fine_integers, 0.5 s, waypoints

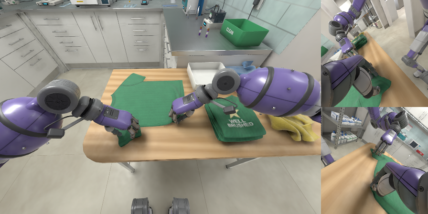R 423 -80 815, 0 3 -100, -4 100 3, 0, tips 15 51 119, 21 54 125, 4 57 125, -12 51 122. L 357 130 827, 0 0 -100, -3 100 0, 30, tips 13 -24 123, 23 -70 127, 4 -69 126, -13 -69 122. Base. Head 0 52. Camera 187 0 1205, 62 0 -78, 0 -100 0
42338,-8018,81519,-608,31370,470,0,1545,5104,11940,2139,5387,12470,389,5732,12511,-1209,5050,12177,35670,12975,82655,-526,31400,-34,3019,1283,-2393,12275,2289,-6954,12731,399,-6871,12559,-1286,-6944,12160,0,0,0,-17,9019

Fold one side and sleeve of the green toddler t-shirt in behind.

42318,-8009,81386,-622,31391,450,0,1951,7276,10648,1962,3493,11525,481,4622,12002,-1207,5070,12170,35658,13308,82692,-530,31401,-36,4882,1419,-1449,12388,2157,-7922,12613,410,-7869,12558,-1286,-7906,12161,0,14,0,-13,9017
